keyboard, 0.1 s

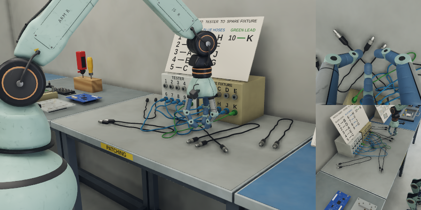R 127 338 1017, 0 100 0, -61 0 79, 27, tips 0 -21 147, 19 11 146, -19 10 147. Base. Camera 415, -1 26 97, 100 4 0

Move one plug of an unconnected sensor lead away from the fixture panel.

> a1 f6 z7 thumb 0 -3 0 index 2 1 0 middle -2 1 0
